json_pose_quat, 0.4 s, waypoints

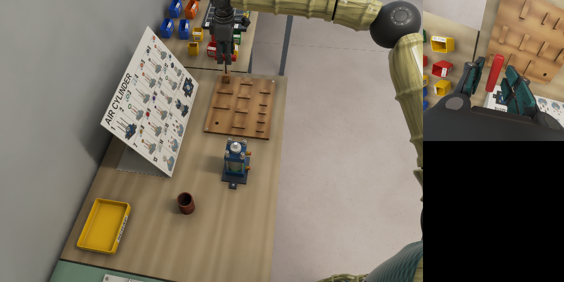R 863 -503 143, -1 0 -100, -35 94 0, 45. Base. Camera 403 276 921, 33 -46 -83, -86 -51 -7
{"arm": {"position": [0.863, -0.503, 0.143], "rotation": [0.003, 0.176, -0.984, -0.001], "gripper": 0.045}, "base": [0.000, 0.000, 0.000]}

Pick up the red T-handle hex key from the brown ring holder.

{"arm": {"position": [0.863, -0.502, 0.124], "rotation": [0.002, 0.186, -0.983, -0.002]}}
